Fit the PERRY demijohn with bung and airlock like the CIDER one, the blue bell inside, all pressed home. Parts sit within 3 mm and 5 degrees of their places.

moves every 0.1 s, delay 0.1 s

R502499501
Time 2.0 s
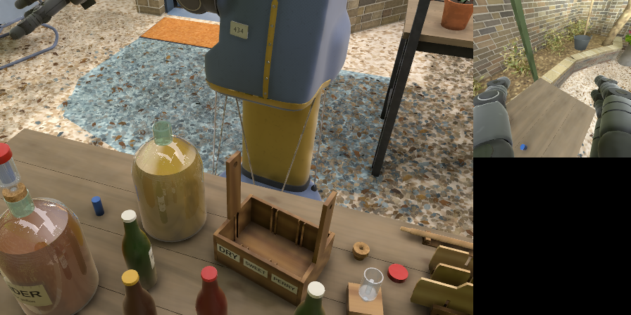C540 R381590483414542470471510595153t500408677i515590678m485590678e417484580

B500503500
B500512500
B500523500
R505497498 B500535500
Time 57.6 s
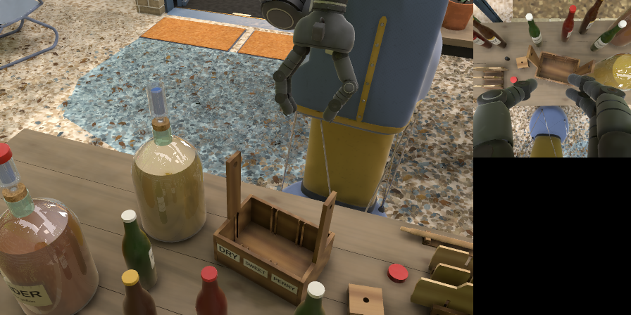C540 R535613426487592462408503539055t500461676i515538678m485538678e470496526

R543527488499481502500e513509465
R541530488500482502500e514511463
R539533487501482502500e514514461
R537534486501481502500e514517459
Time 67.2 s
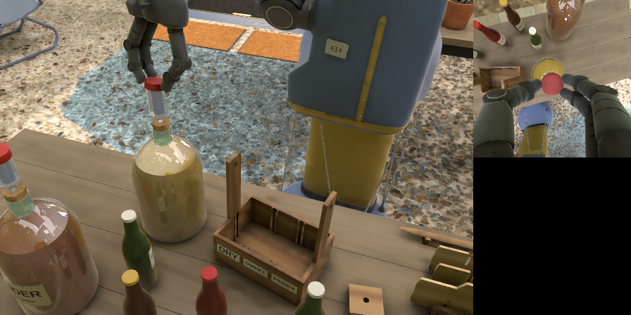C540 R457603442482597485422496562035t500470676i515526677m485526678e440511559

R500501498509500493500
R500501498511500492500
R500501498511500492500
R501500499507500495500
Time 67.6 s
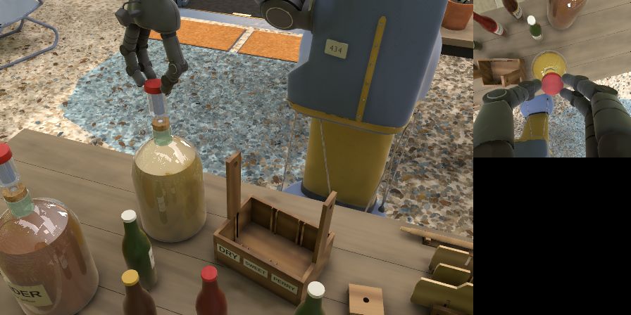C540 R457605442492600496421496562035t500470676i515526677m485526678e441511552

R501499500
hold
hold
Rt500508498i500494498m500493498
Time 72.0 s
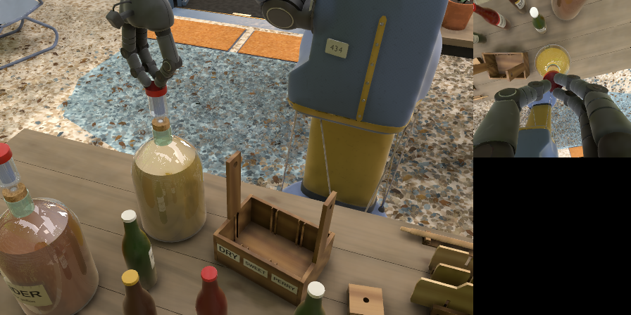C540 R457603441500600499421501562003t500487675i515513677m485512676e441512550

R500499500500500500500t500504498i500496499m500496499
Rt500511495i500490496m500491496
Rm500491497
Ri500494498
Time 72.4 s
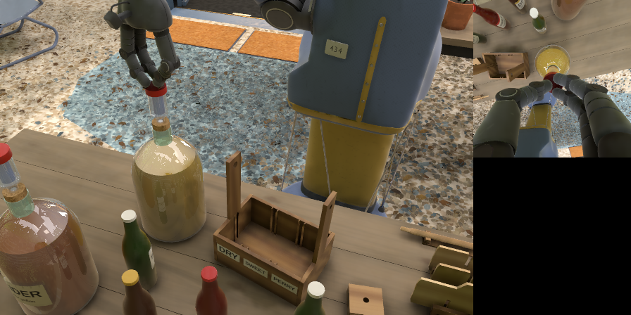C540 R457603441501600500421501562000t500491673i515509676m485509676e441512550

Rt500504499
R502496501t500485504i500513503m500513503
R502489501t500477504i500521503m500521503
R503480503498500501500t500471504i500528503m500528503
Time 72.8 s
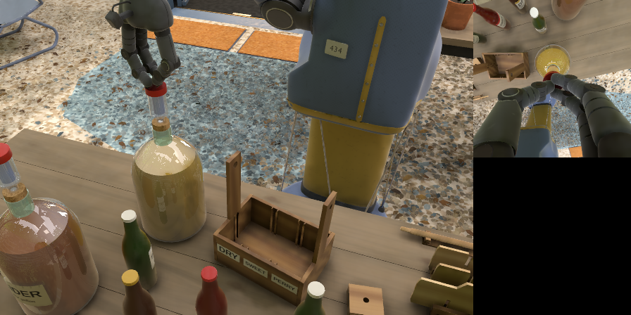C540 R457603441501600499421501562000t500492673i515508675m485509676e441512551

R507472508495500504500t500476501i500524501m500524501
R512470514492500506500
R516472519490500509500e502494537
R517477521488500510500e501496540
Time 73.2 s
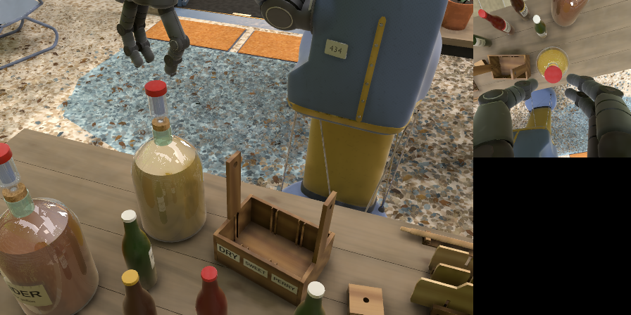C540 R459593444496600493421501562056t500460677i515538678m485538678e442509559

R516482520488500509500
R513486517490500508500
R510490512493500506500
R507493507496500503500
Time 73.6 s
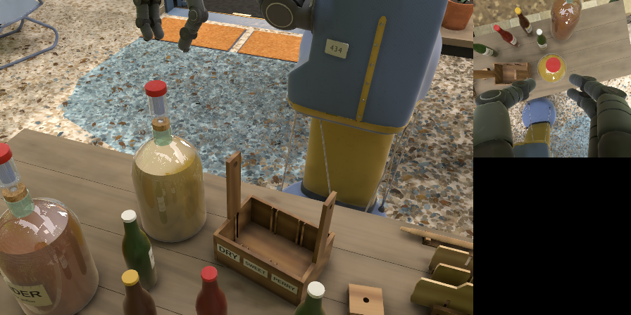C540 R465585452482595476421500561060t500458676i515540678m485541678e443508574

R505496503498500501500
R502498501
hold
hold
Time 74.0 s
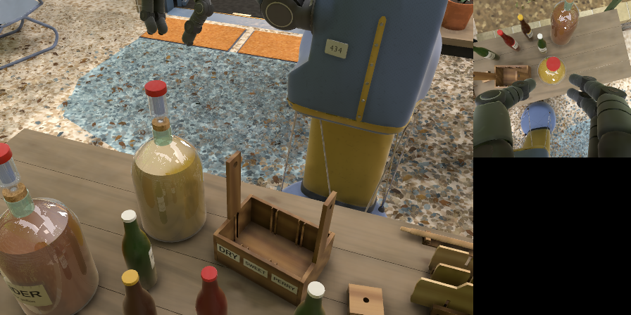C540 R467583453479594472421501562060t500458676i515541678m485541678e443508577

hold
hold
hold
hold
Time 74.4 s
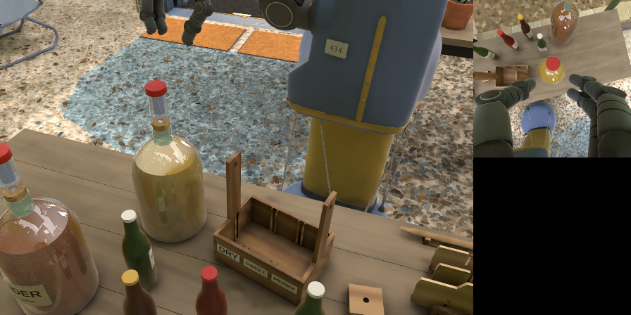C540 R466583454479594472421501562060t500458676i515541678m485541678e443508577

hold
hold
hold
hold
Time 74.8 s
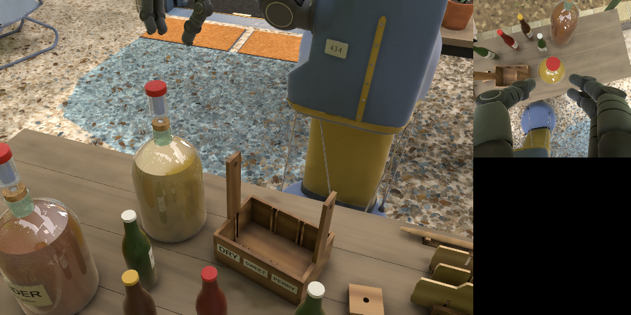C540 R466583453479594472421501562060t500458676i515541678m485541678e443508577

done
